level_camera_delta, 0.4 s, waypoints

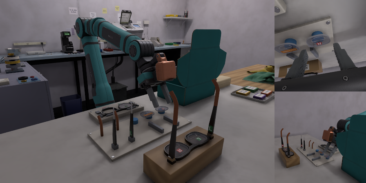R 94 252 622, 34 80 -49, 81 0 58, 56. Camera 304, 0 32 95, 100 0 0

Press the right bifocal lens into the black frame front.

R500515499500500500500
